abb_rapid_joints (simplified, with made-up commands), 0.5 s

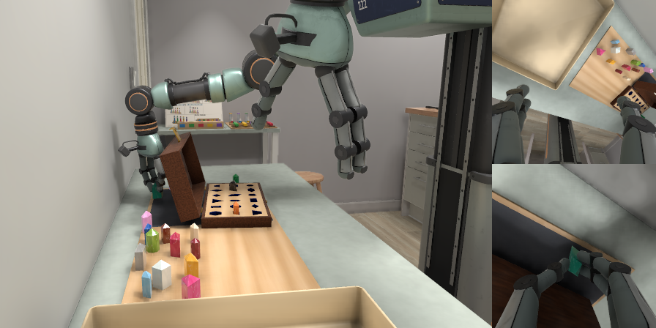R joints 37 10 44 3 -88 52, 564 -355 59, -12 -7 -99, 52 -85 0, 9, tips 0 -14 145, 12 13 147, -12 13 147. L joints 0 48 130 68 -107 157, 364 281 279, 0 -26 -97, 50 -84 22, 126, tips 0 75 145, 12 -74 147, -12 -74 147. Torso joints 853. Base. Camera 507 722 348, -17 -96 -21, -98 17 0
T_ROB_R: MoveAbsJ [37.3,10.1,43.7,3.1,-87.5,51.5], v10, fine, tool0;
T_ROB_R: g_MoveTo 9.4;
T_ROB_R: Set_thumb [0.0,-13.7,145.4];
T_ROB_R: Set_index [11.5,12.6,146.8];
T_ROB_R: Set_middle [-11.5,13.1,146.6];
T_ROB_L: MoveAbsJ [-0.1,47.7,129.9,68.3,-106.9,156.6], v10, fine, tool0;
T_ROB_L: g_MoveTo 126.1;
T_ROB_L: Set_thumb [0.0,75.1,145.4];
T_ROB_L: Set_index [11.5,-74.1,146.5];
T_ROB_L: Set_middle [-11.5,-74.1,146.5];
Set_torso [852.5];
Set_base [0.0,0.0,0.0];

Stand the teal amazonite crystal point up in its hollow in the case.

T_ROB_R: MoveAbsJ [34.2,13.3,57.7,6.2,-97.1,52.4], v150, fine, tool0;
T_ROB_R: g_MoveTo 0.0;
T_ROB_R: Set_thumb [0.0,-3.7,141.4];
T_ROB_R: Set_index [11.5,4.7,143.9];
T_ROB_R: Set_middle [-11.5,5.0,143.7];
T_ROB_L: MoveAbsJ [-0.1,47.6,130.0,68.3,-107.1,156.6], v10, fine, tool0;
Set_base [0.0,0.1,0.0];
